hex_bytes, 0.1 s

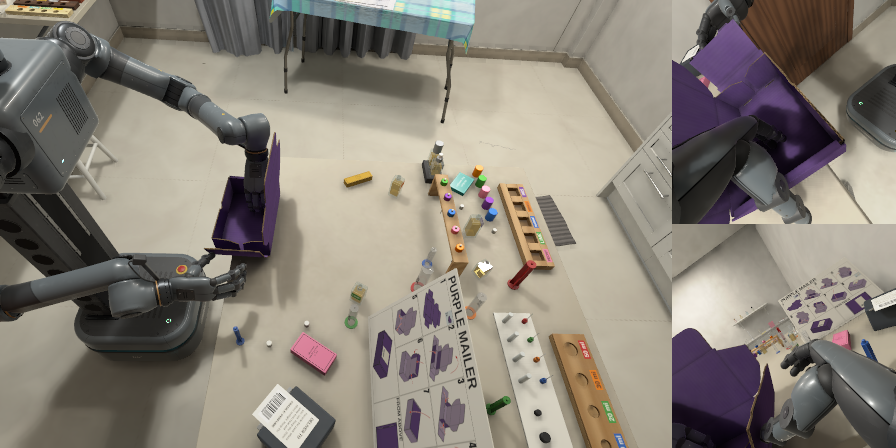R -222 832 491, 47 31 83, 88 -10 -46, 79, tips 16 -1 124, 28 95 124, 6 95 125, -17 96 121. L -191 905 795, 2 94 33, 1 -33 94, 95, tips 17 9 123, 29 -102 125, 6 -103 124, -18 -102 121. Base. Camera 941, 5 80 60, 100 -6 0

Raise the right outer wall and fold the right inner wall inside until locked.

8697E687A8827F07DB2DA800800800800800800800800800800800800800800800800800800005800800800800800800800800800800800800800800800
